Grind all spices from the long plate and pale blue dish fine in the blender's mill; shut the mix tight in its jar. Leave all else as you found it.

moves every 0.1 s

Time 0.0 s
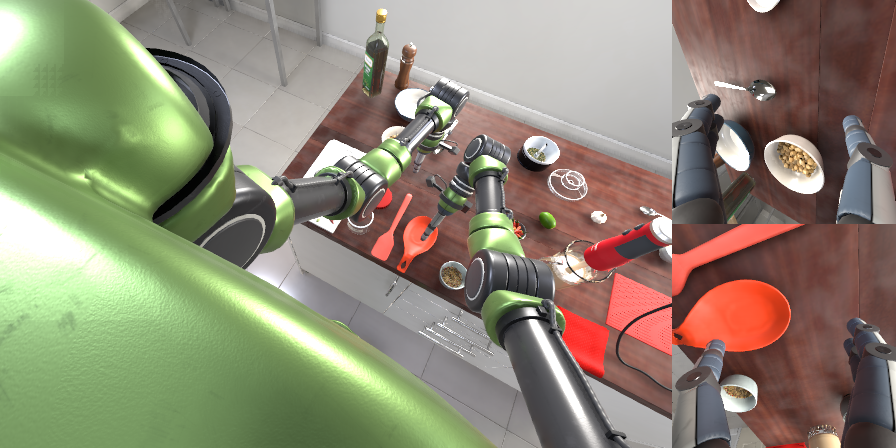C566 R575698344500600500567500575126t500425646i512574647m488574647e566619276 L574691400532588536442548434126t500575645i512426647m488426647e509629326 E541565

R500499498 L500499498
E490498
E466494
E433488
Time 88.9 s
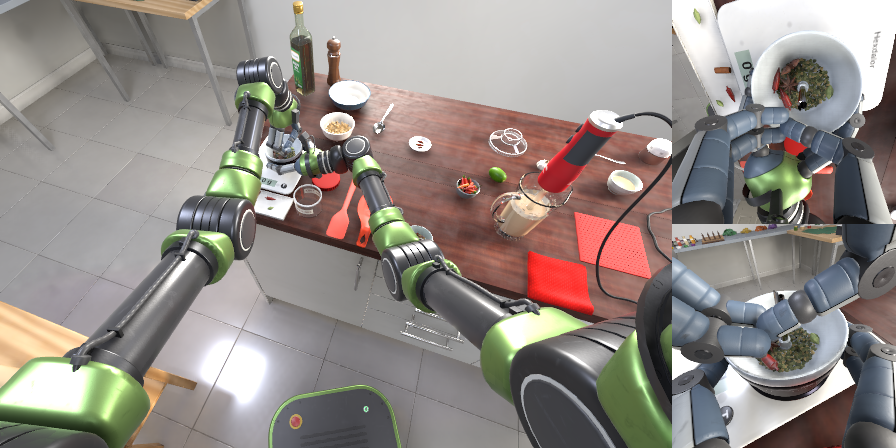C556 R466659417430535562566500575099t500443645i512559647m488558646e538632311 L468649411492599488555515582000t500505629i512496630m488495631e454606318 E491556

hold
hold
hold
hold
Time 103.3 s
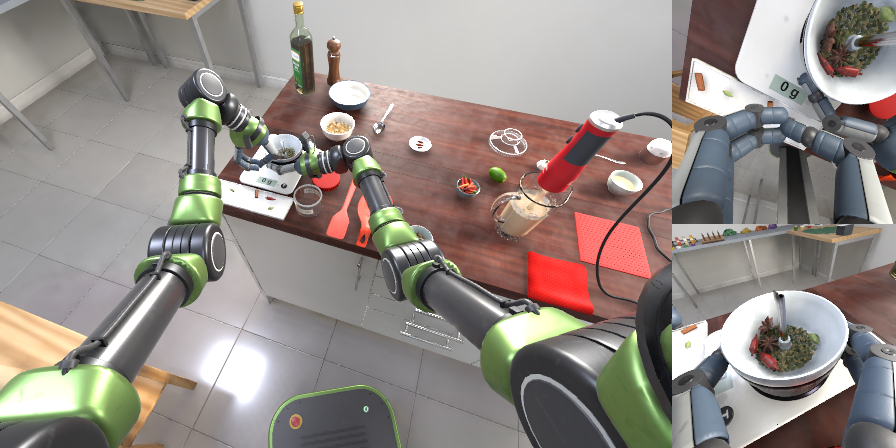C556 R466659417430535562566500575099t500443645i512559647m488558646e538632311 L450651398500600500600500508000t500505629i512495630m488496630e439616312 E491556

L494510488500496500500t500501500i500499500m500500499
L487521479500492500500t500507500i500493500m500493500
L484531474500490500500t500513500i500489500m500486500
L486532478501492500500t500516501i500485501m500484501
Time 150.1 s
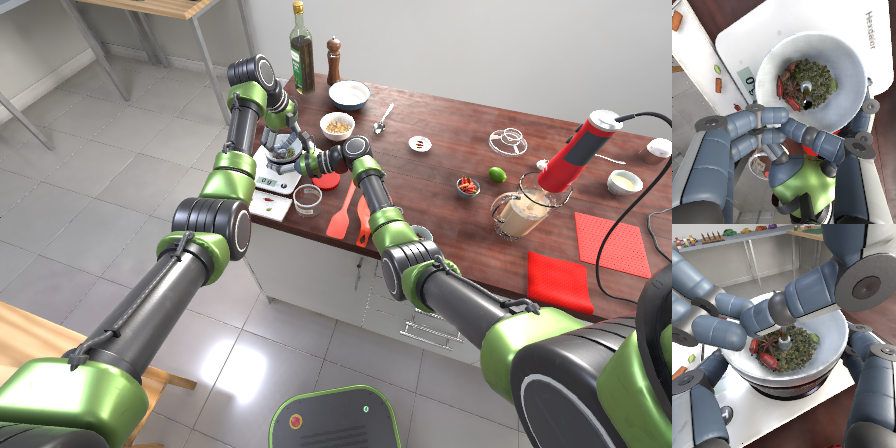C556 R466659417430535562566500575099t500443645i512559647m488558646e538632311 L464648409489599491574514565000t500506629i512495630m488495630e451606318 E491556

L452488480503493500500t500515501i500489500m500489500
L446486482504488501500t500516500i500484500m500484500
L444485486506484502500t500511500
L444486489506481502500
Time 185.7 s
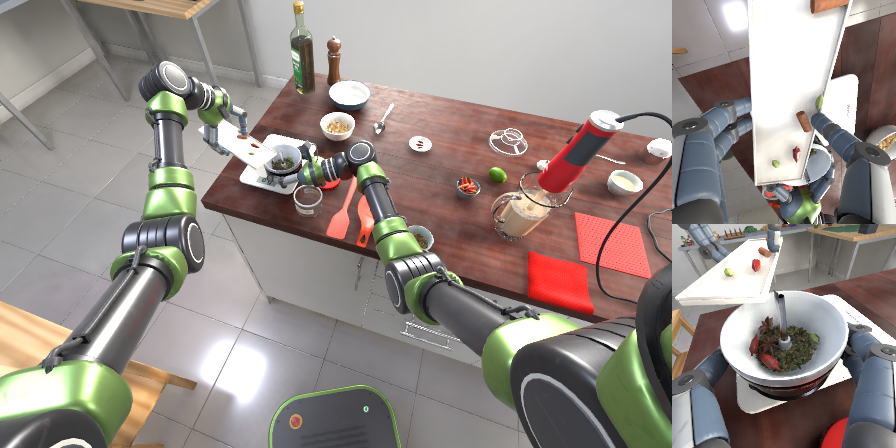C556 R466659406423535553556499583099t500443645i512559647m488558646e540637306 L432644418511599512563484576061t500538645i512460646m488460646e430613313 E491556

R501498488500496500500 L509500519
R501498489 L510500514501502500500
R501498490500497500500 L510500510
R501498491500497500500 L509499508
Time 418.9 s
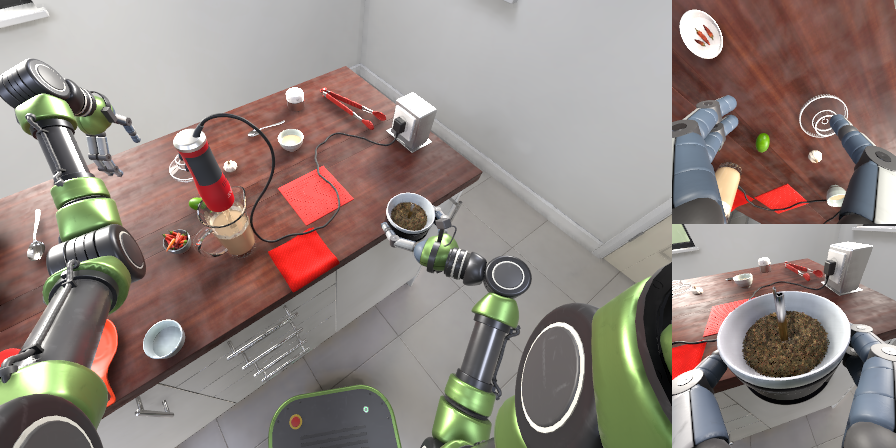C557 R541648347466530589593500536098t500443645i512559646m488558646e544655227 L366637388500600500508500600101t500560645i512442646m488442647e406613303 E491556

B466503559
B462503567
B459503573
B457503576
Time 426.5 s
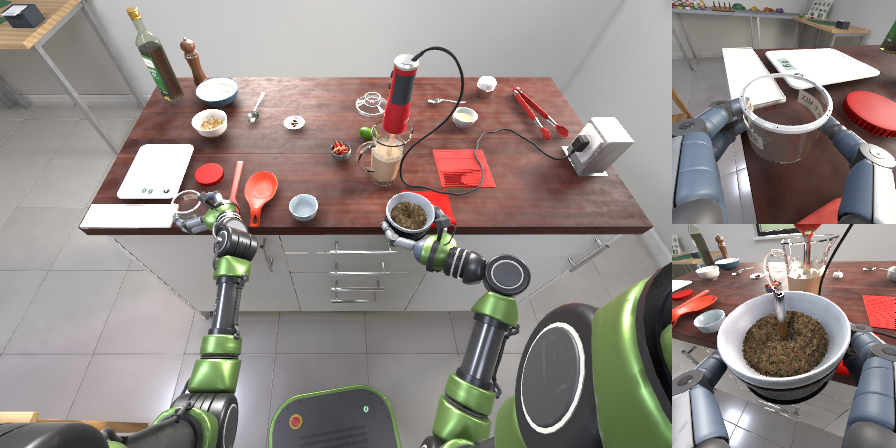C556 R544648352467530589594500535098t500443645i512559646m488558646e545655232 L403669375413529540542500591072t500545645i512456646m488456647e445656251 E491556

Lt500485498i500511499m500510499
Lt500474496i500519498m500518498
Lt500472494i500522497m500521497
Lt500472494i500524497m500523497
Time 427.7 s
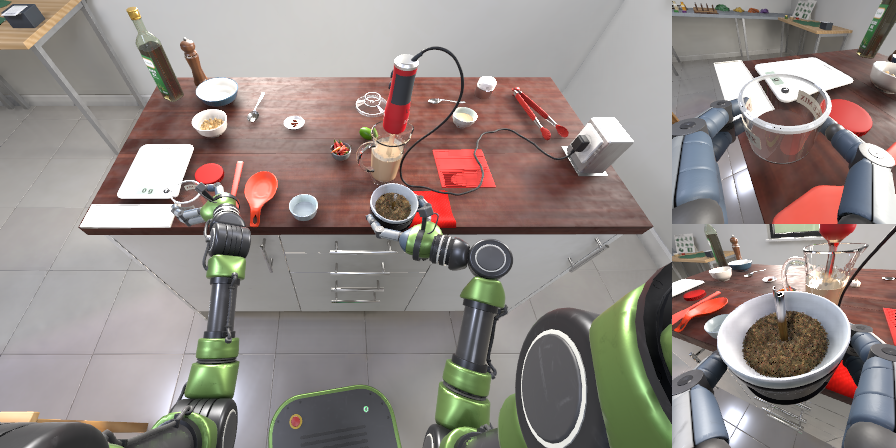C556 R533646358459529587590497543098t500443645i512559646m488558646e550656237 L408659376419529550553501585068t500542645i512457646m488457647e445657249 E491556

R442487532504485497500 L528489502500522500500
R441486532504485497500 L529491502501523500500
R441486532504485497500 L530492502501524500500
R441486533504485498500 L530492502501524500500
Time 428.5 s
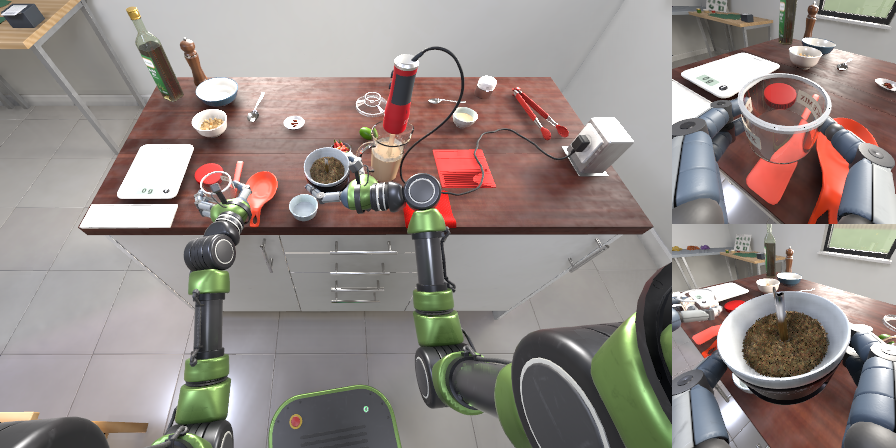C556 R495638380435525572571486569098t500443645i512559646m488558646e553656270 L428654379455529584588501547068t500542645i512457646m488457647e445658240 E491556

R441486533504485497500 L531492503501525500500
R441486533504485497500 L531492504501525500500
R441486533504485497500 L531492503500525500500
R442486533504485497500 L530492504500524500500
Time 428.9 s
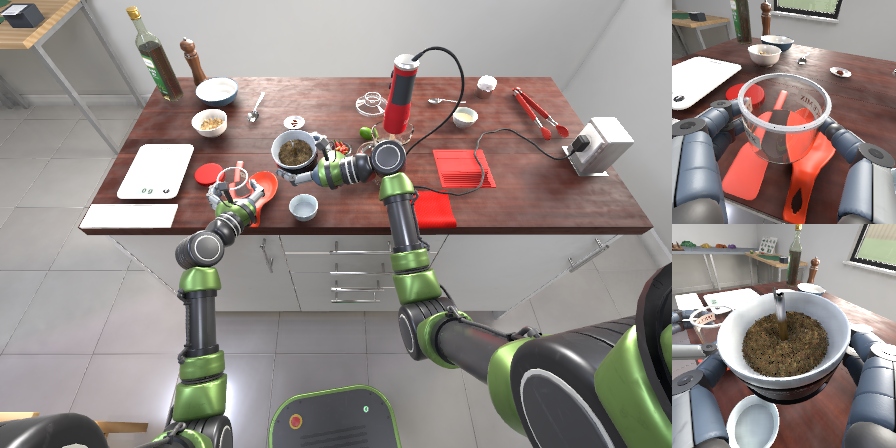C556 R478634389425524562559482578098t500443645i512559646m488558646e546649290 L437652380476529593597501525068t500542645i512457646m488457647e445657241 E491556

R442486533504485497500 L530491504500524499500
R445486531504486498500 L530492504500524499500
R461489522 L530492504500525499500
R478493511502495499500 L529492504501523500500
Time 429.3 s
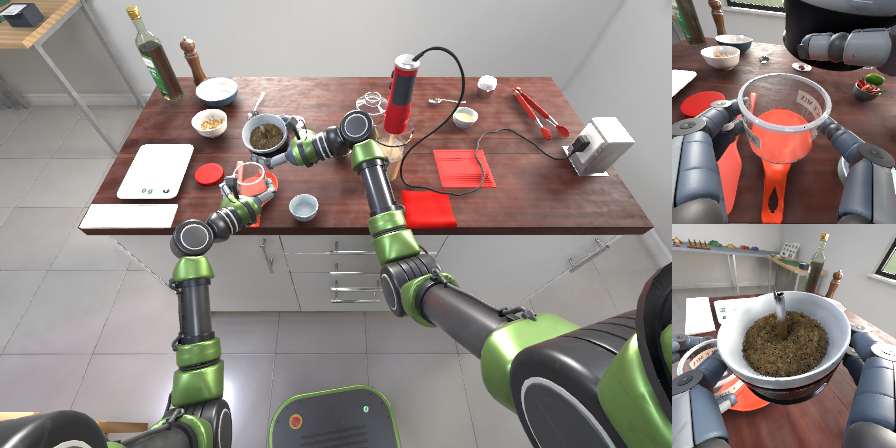C556 R459630400417524550546477586098t500443645i512559646m488558646e538638306 L449650382505529595600500495068t500542645i512457646m488457647e444657246 E491556

L521494502501517500500
hold
hold
R501498499500500500500
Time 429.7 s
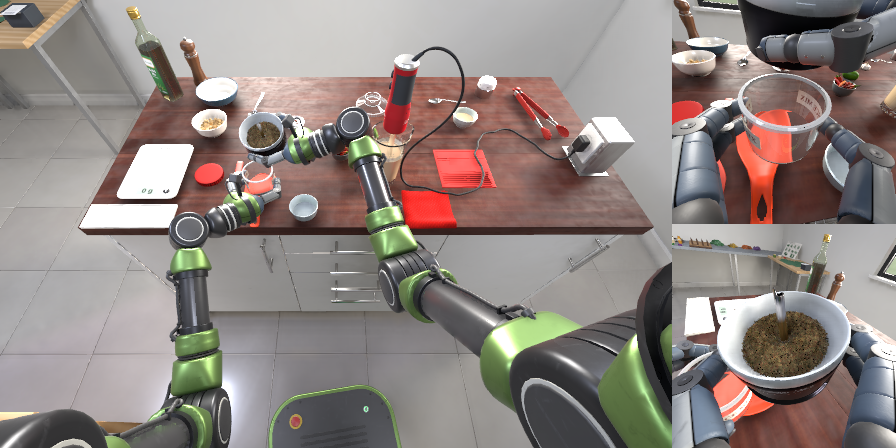C556 R458630400417524550545476586098t500443645i512559646m488558646e537637308 L453649383516528595599500483068t500542645i512457646m488457647e442656251 E491556

hold
L500499499
R501497500504500499500
R502494500512500498500
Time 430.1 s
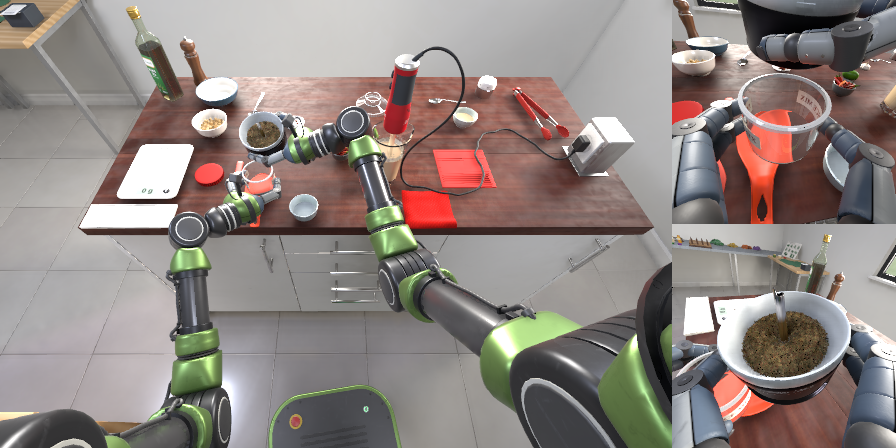C556 R458630401417523550545474586098t500443645i512559646m488558646e537637308 L453649383516529594599500483068t500542645i512457646m488457647e443656251 E491556

R502494500519500496500
R501495500523499495500
R501497499524500495500
R501497499525500495500
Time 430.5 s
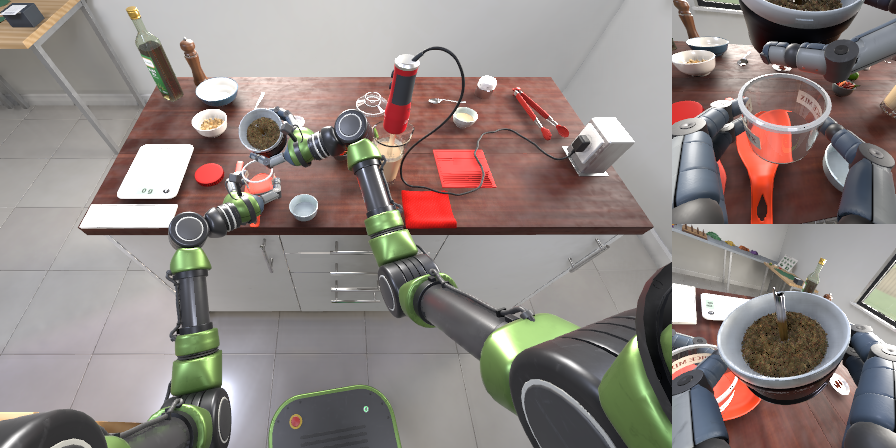C556 R458628401417514555542452577098t500443645i512559646m488558646e537638306 L453649383516529594599500483068t500542645i512457646m488457647e443656251 E491556

R501496498524500495500
R500494497523500495500
R500494497519500496500
R500494497514500497500
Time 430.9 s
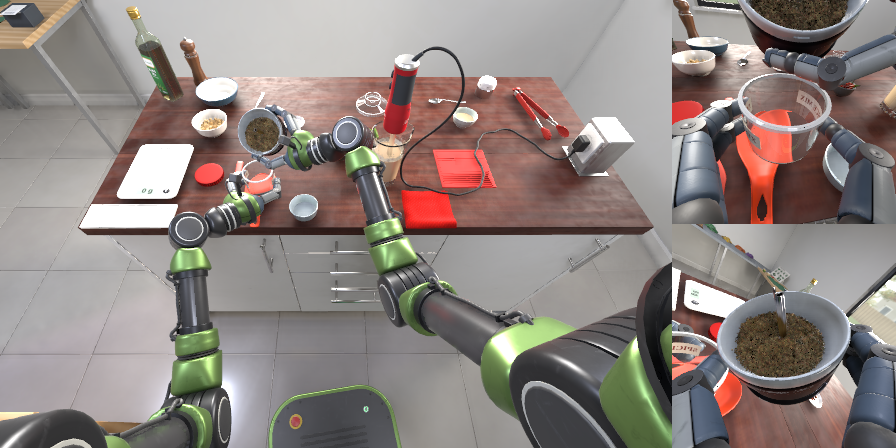C556 R458627401418505557539433562098t500443645i512559646m488558646e537641303 L453649383516529594599500483068t500542645i512457646m488457647e443656251 E491556

R500494497511500498500
R500495497509500498500
R500496497509500498500t500531500i500477500m500478500
R500496497508500499500
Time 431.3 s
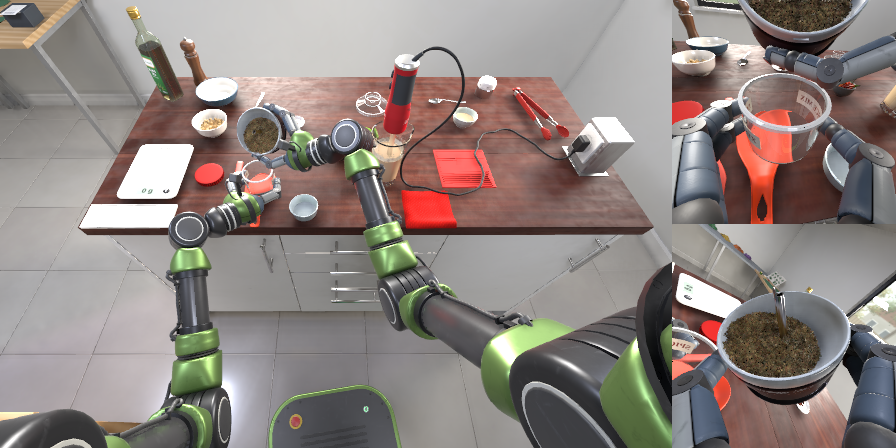C556 R458626400418501557538425555098t500443645i512559646m488558646e537641301 L453649383516529594599500483068t500542645i512457646m488457647e443656251 E491556

R501496497508500499500
R501496497508500499500
R500496497509500498500
R500496497509500498500
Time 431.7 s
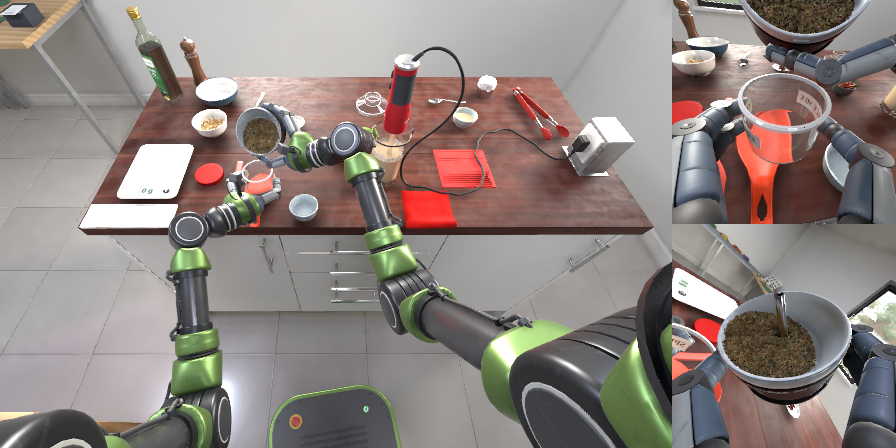C556 R458625400418497557536420548098t500443645i512559646m488558646e537642300 L453649383516529594599500483068t500542645i512457646m488457647e443656251 E491556

R500497496508500498500
R500497496508500498500
R500497496508500498500
R500496496508500498500
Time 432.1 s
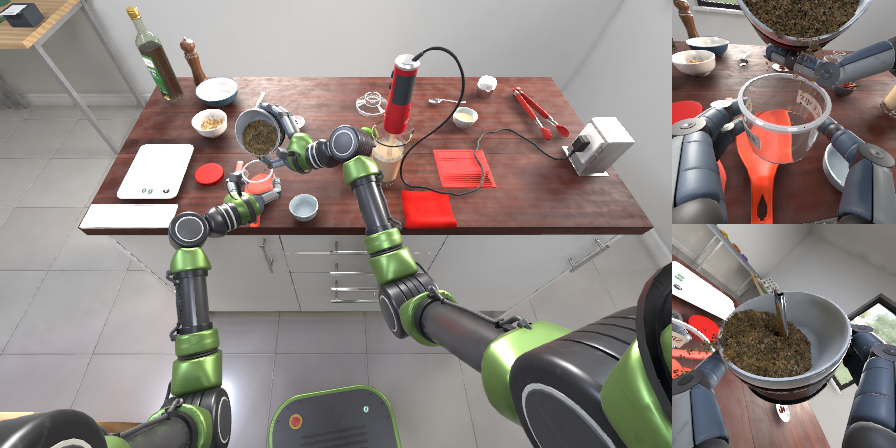C556 R458624399418494556534415540098t500443645i512559646m488558646e538643298 L453649383516529594599500483068t500542645i512457646m488457647e443656251 E491556

R500496496509500499500t500530499i500473501m500474500
R500496496509500499500
R500497496509500499500
R500497496508500498500
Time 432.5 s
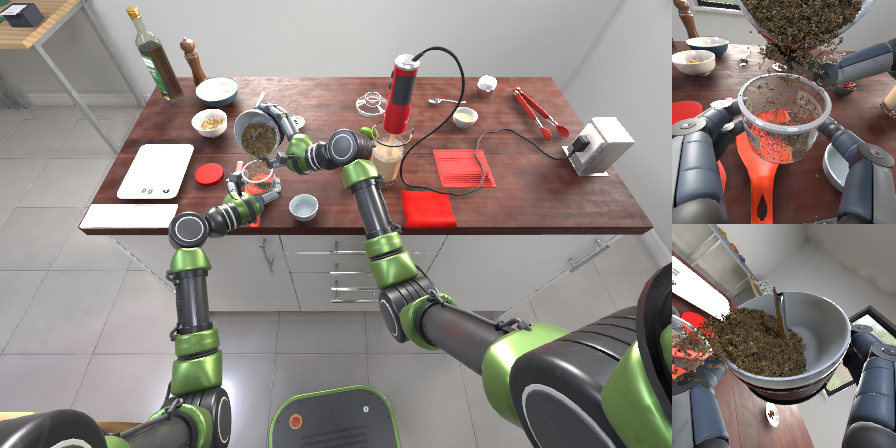C556 R458623398418489556533411532098t500443645i512559646m488558646e538644297 L453649383516529594599500483068t500542645i512457646m488457647e443656251 E491556

R500497496508500498500
R500497495508500498500
R500497495508500499500
R500497495509500499500
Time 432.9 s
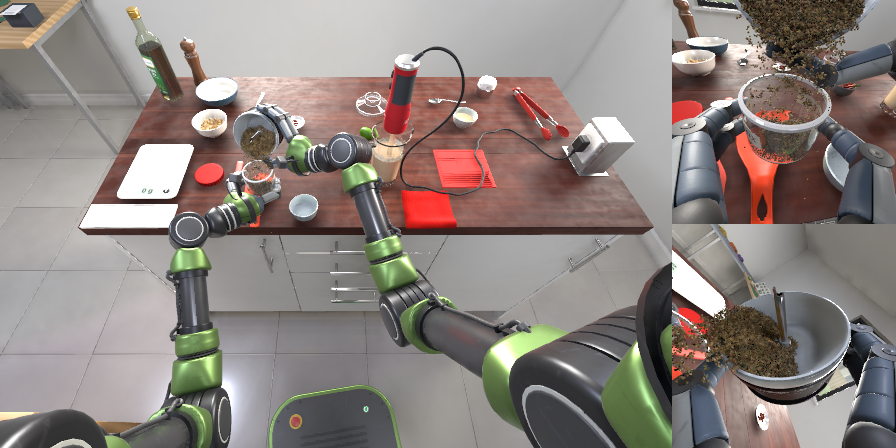C556 R457623397417487555531408525098t500443645i512559646m488558646e538645295 L453649383516529594599500483068t500542645i512457646m488457647e443656251 E491556

R500497496509500499500
R500497495509500498500
R500497495508500498500
R500498495508500498500
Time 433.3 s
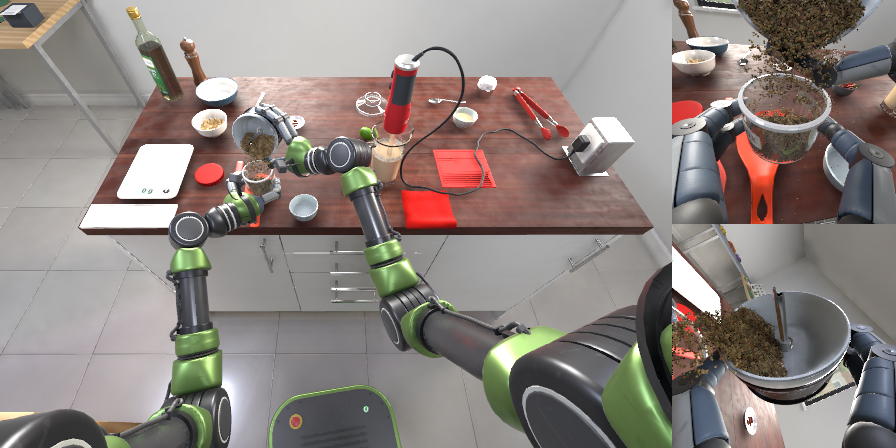C556 R457622396417483553529406515098t500443645i512559646m488558646e538646294 L453649383516529594599500483068t500542645i512457646m488457647e443656251 E491556

R499498495508500499500
R500498495509500499500
R500497495509500499500
R500497495509500498500
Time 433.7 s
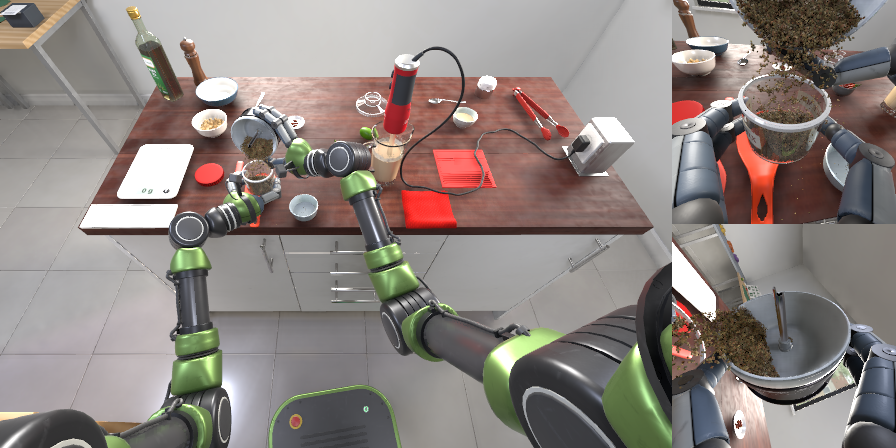C556 R457621394417479551527404506098t500443645i512559646m488558646e538647292 L453649383516529594599500483068t500542645i512457646m488457647e443656251 E491556

R500498495509500498500
R499498495508500498500
R499498495508500499500
R499498495508500499500
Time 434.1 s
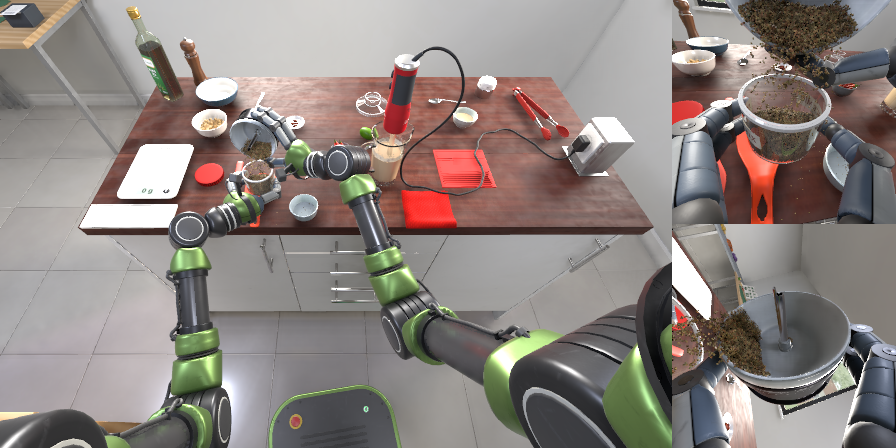C556 R457621393416477549525403498098t500443645i512559646m488558646e539648291 L453649383516529594599500483068t500542645i512457646m488457647e443656251 E491556

R500498495509500499500
R500498495509500499500
R499498494510500498500
R499498493511500498500
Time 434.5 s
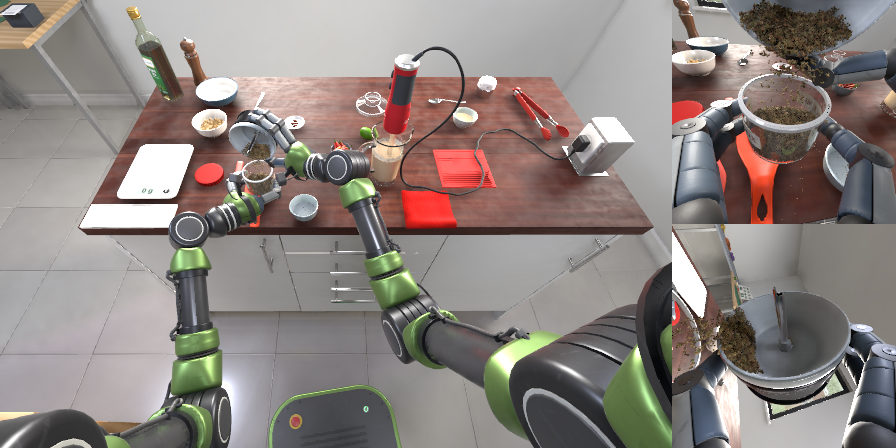C556 R456620392416474547523404488098t500443645i512559646m488558646e539648289 L453649383516529594599500483068t500542645i512457646m488457647e443656251 E491556

R499499492512500498500
R499499492513501498500
R499499491514501498500
R499499491514500497500
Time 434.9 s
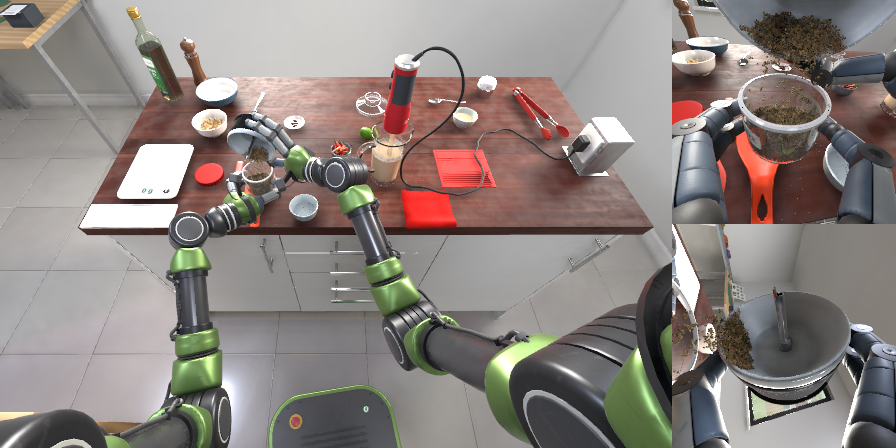C556 R456620389415469543521406474098t500443645i512559646m488558646e539650286 L453649383516529594599500483068t500542645i512457646m488457647e443656251 E491556

R499500491514500497500
R499500492514500497500
R499500492514500498500
R499500491514500498500
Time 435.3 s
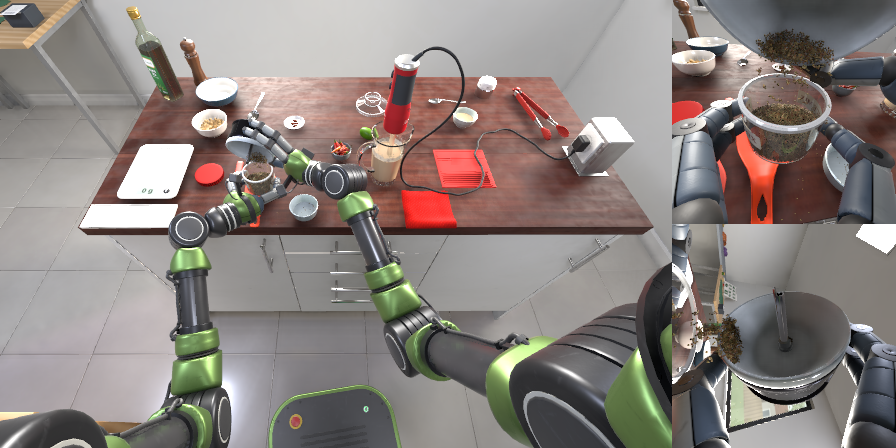C556 R455621387414466538518410459098t500443645i512559646m488558646e540651284 L453649383516529594599500483068t500542645i512457646m488457647e443656251 E491556

R499501491514500498500
R499501491514500497500
R499501492514500497500
R499501492513500497500
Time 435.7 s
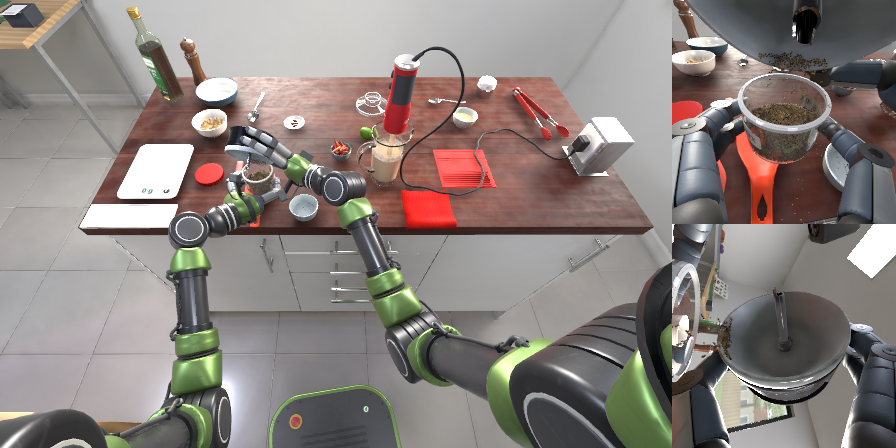C556 R455621385413463532515417446098t500443645i512559646m488558646e541652282 L453649383516529595599500483068t500542645i512457646m488457647e443656251 E491556

R499502492513500497500
R499502492514500497500
R500502492514500497500
R500502492514500498500
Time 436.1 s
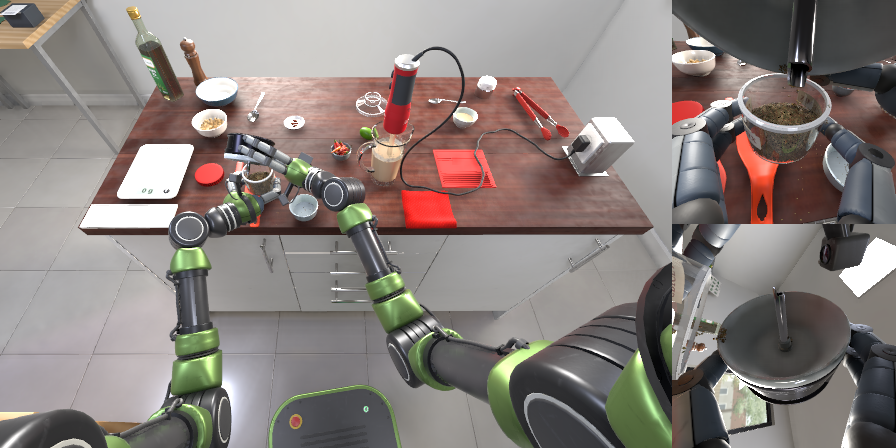C556 R454622382411462526512426434098t500443645i512559646m488558646e541652280 L453649383516529594599500483068t500542645i512457646m488457647e443656251 E491556

R500501494511500498500
R500501496507500499500
hold
R500499498
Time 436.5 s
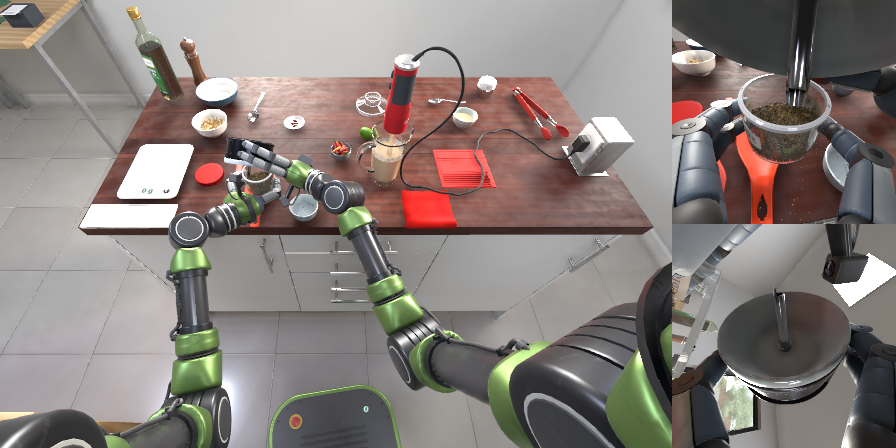C556 R454623381411461523511431428098t500443645i512559646m488558646e542653279 L453649383516529594599500483068t500542645i512457646m488457647e443656251 E491556

hold
hold
hold
hold
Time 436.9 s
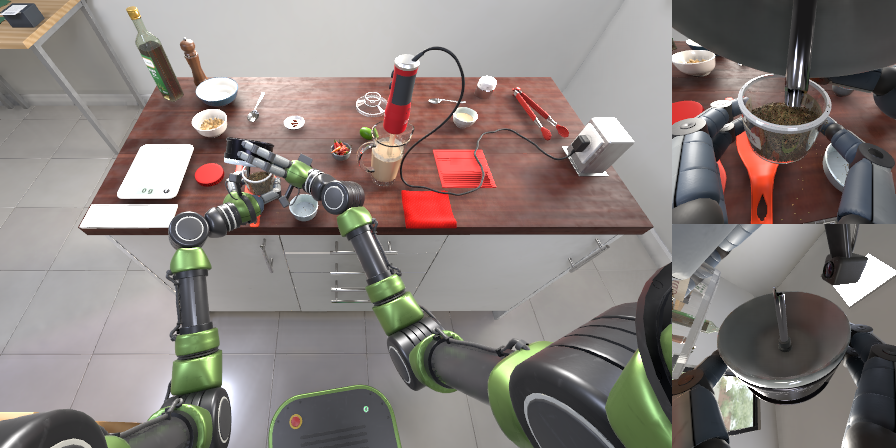C556 R454623381411461523511431428098t500443645i512559646m488558646e542653279 L453649383516529594599500483068t500542645i512457646m488457647e443656251 E491556

R501498498
hold
hold
hold
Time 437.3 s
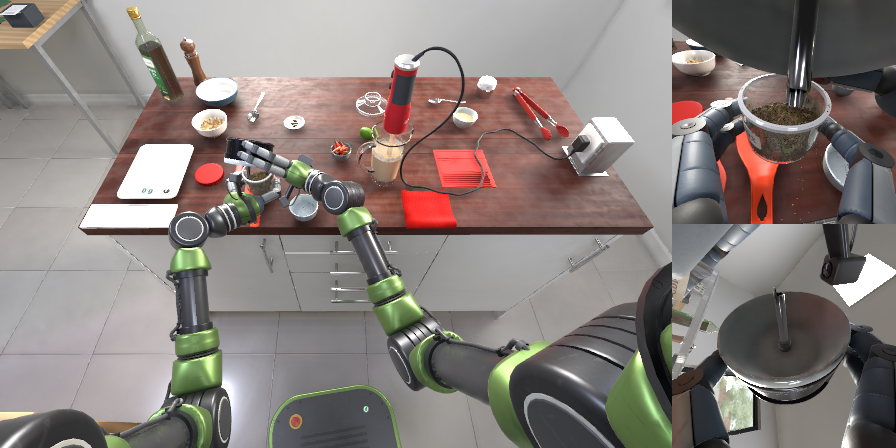C556 R454623381411461523511431428098t500443645i512559646m488558646e542653279 L453649383516529594599500483068t500542645i512457646m488457647e443656251 E491556

R500499499501500500500
hold
hold
hold
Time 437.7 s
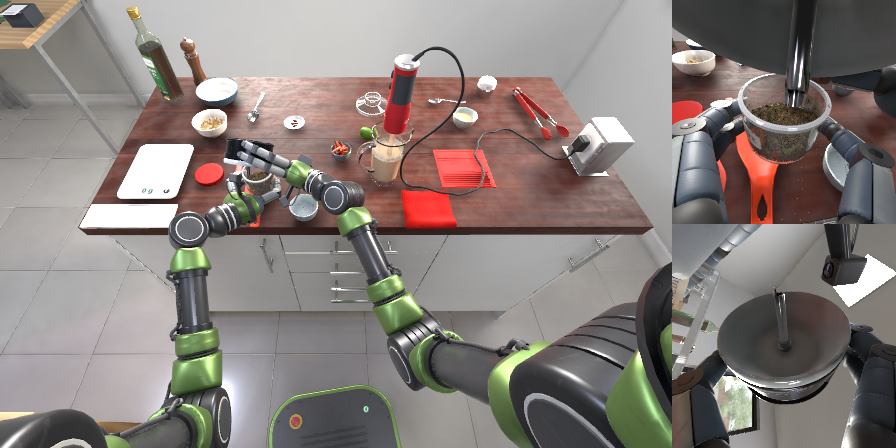C556 R454623381411461523511432428098t500443645i512559646m488558646e542653279 L453649383516529594599500483068t500542645i512457646m488457647e443656251 E491556

hold
R501498498
hold
hold
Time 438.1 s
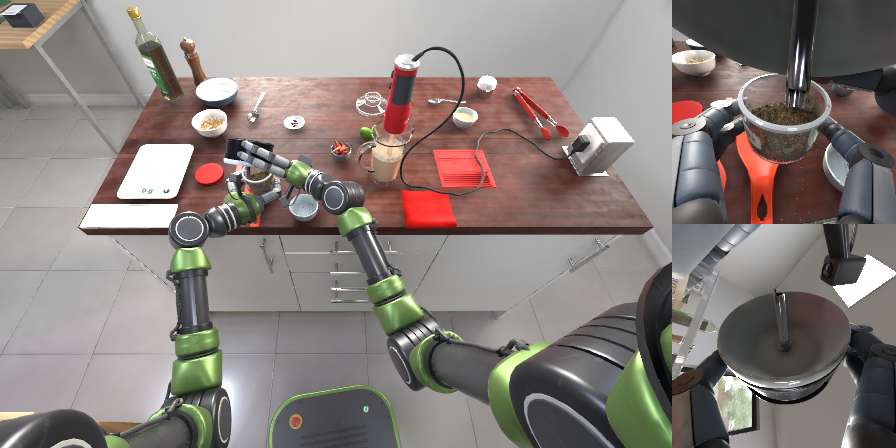C556 R454623381411461523511432428098t500443645i512559646m488558646e542653279 L453649383516529594599500483068t500542645i512457646m488457647e443656251 E491556

hold
R501497503492500502500
R502496507485500503500
R503494510479501504500
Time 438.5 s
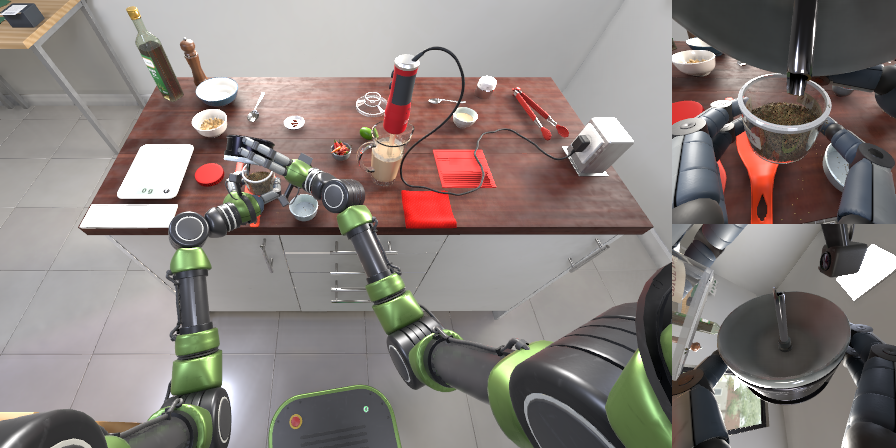C556 R454622382412462526513425435098t500443645i512559646m488558646e541652280 L453649383516529594599500483068t500542645i512457646m488457647e442656251 E491556

R503494511477501505500
R503495511476501505500
R503496511476500505500
R503496511476500505500
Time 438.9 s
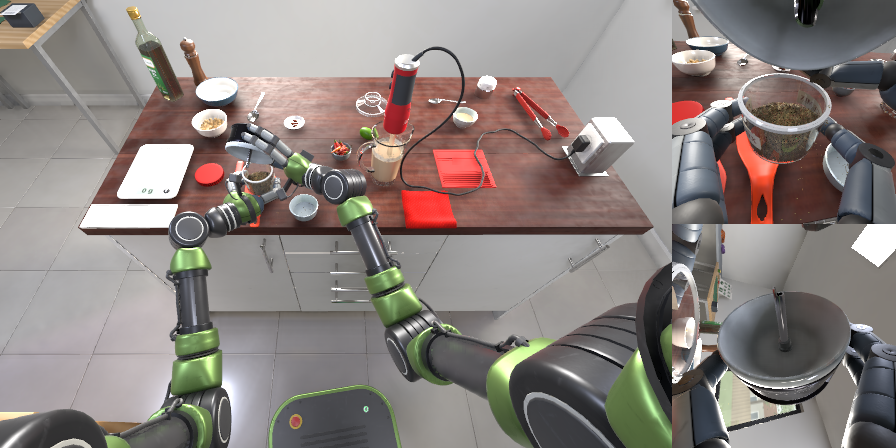C556 R455621386414465536516413453098t500443645i512559646m488558646e541651282 L453649383516529594599500483068t500542645i512457646m488457647e443656251 E491556

R503496511477500505500
R504498511477500506500
R505499510477501507500
R506500508478503508500
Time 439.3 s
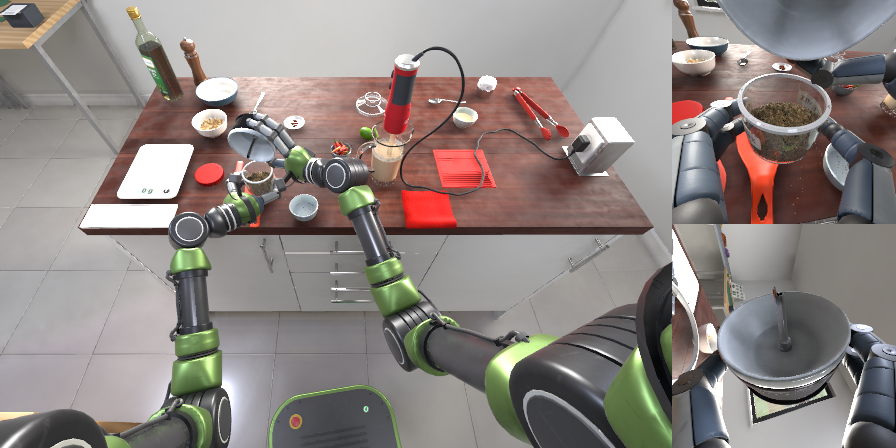C556 R456620391416470546523405480098t500443645i512559646m488558646e540650286 L453649383516529594599500483068t500542645i512457646m488456647e443656251 E491556

R508500507479504509500
R509501505480505511500
R510501505480506512500
R511502504480507513500
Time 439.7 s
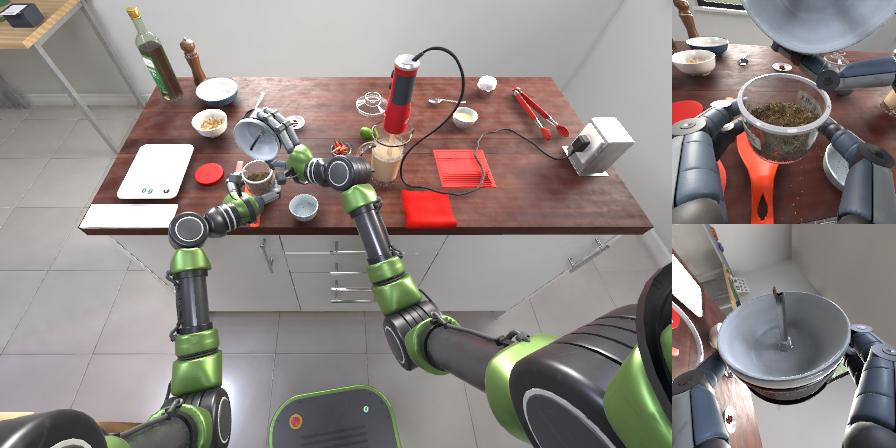C556 R459621393423473557534406500098t500443645i512559646m488558646e540650287 L453649383516529594599500483068t500542645i512457646m488456647e443656251 E491556

R511502503480508513500
R511502503481508513500
R511501503481508513500
R511500504481508513500
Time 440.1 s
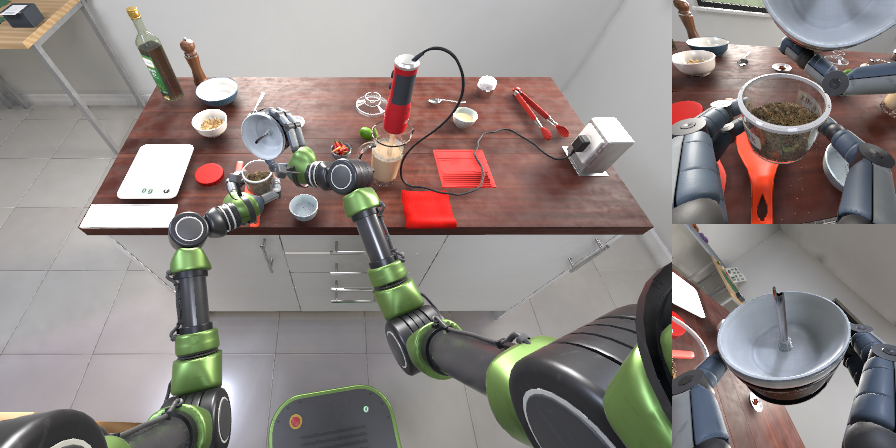C556 R463622395432476569547414517098t500443645i512559646m488558646e541651285 L453649383516528595599500483068t500542645i512457646m488456647e442656251 E491556

R512500504481508513500
R512500504481508513500
R512501504481508513500
R512501504481508513500
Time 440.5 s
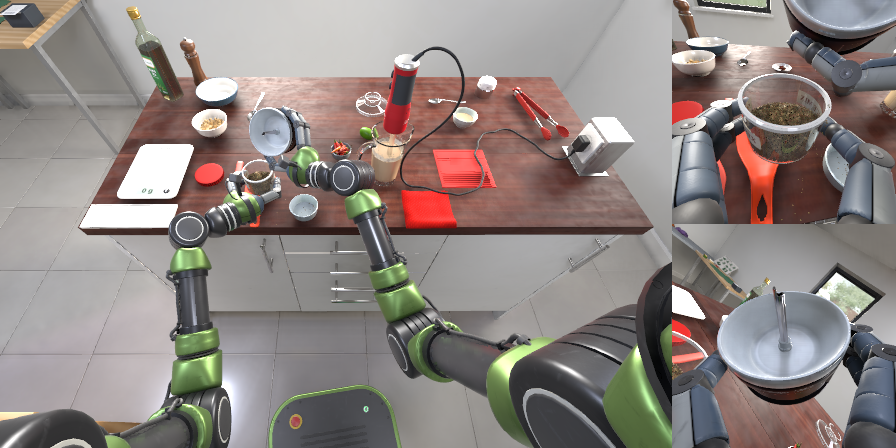C556 R467623397442483579561427530098t500443645i512559646m488558646e541651284 L453649383516529595599500483068t500542645i512457646m488456647e442656251 E491556

R512500504481508513500
R512500505481508513500
R512500505481508513500
R511500505481508513500
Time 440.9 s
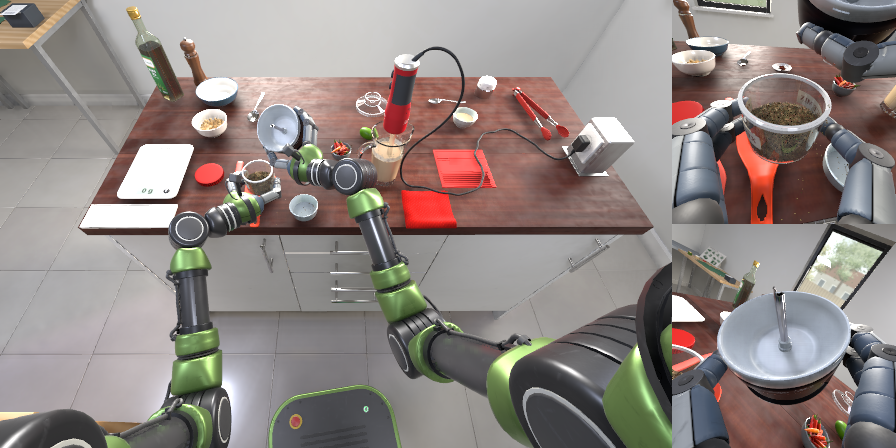C556 R471624399451494587574444538098t500443645i512559646m488558646e542651283 L453649383516529594599500483068t500542645i512457646m488456647e442656251 E491556

R511500504481508513500
R512500504481507512500
R512500504481507512500
R512500505481508512500
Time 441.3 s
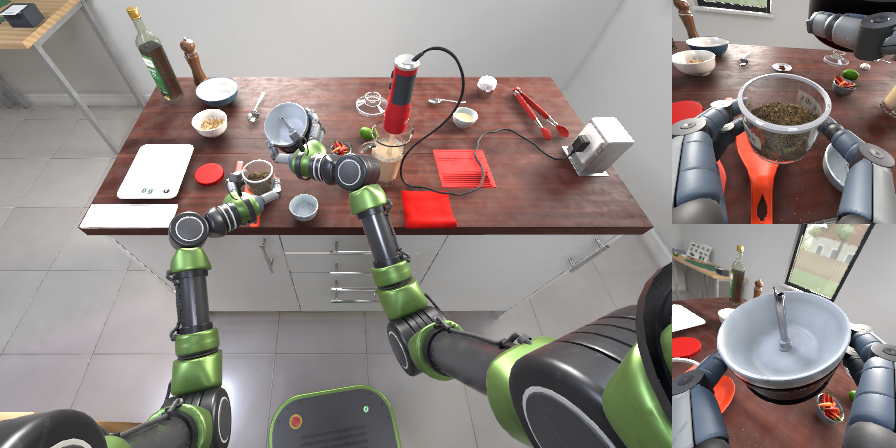C556 R475624401458507591583464541098t500443645i512559646m488558646e542651284 L453649383516529594599500483068t500542645i512457646m488456647e443656251 E491556

R512500505481508513500
R512500505481508513500
R512500505481508513500
R512500505481508512500
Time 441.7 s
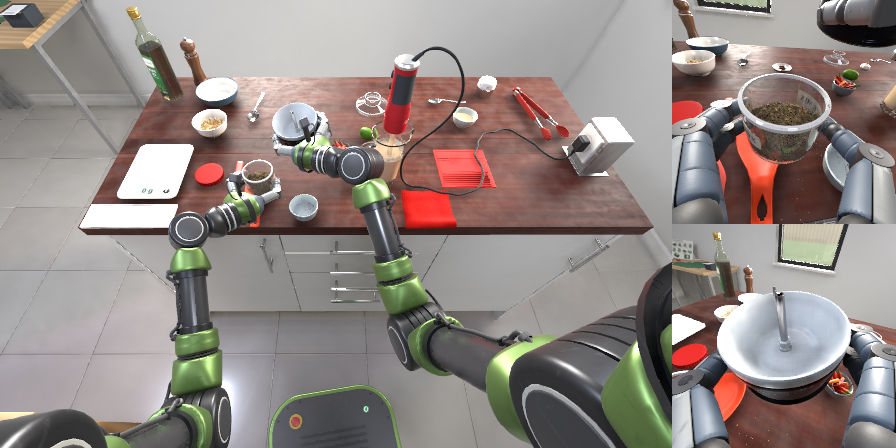C556 R479625403465521591591485539098t500443645i512559646m488558646e542650286 L453649383516529594599500483068t500542645i512457646m488456647e442656251 E491556

R511499505482507512500
R509499503487505509500
R505499501493503505500
hold
